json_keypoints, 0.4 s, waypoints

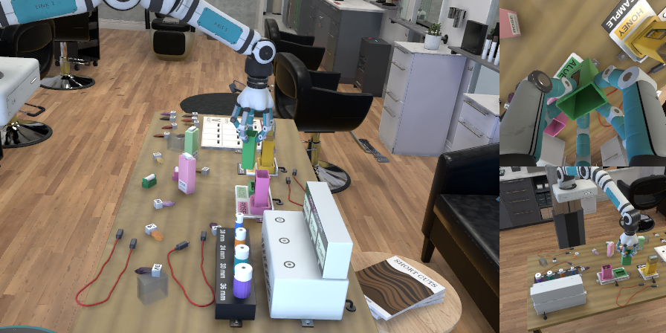R 755 180 175, -2 1 -100, 95 -32 -2, 34, tips 0 -26 146, 34 -10 146, 14 20 146, -14 21 145, -33 -11 146. Camera 517 -1210 703, 16 90 -41, 99 -13 8
{"arm": {"points": [756.5, 178.7, 295.0, 728.8, 188.2, 175.4, 780.5, 171.0, 174.5], "thumb": [0.0, -26.4, 146.2], "index": [33.6, -10.4, 145.9], "middle": [13.6, 20.1, 145.9], "ring": [-14.0, 20.8, 145.4], "little": [-33.2, -10.8, 146.0]}}

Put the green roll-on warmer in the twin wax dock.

{"arm": {"points": [782.4, 135.9, 267.3, 760.0, 138.4, 147.8, 799.4, 134.4, 146.9], "thumb": [0.0, -15.6, 141.0], "index": [19.5, -7.2, 140.9], "middle": [9.3, 7.3, 139.8], "ring": [-11.0, 9.8, 141.4], "little": [-18.3, -7.6, 140.1]}}
